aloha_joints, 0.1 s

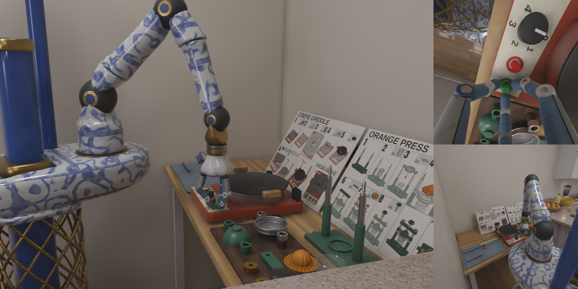R joints 47 38 -8 123 13 20 -33, 282 -304 55, -1 0 -100, 85 -53 0, 22, tips 0 -18 146, 16 10 146, -17 9 146. Torso joints 577. Base. Camera -349 -1110 462, 60 77 -22, 79 -62 0
[0.818, 0.666, -0.134, 2.146, 0.227, 0.341, -0.583, 0.15, 0.000, -0.018, 0.146, 0.016, 0.010, 0.146, -0.017, 0.009, 0.146, 0.577, 0.000, 0.000, 0.000]

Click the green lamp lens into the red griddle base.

[0.810, 0.643, -0.143, 2.148, 0.222, 0.363, -0.577, 0.17, 0.000, -0.020, 0.146, 0.017, 0.010, 0.146, -0.018, 0.010, 0.146, 0.577, 0.000, 0.000, 0.000]
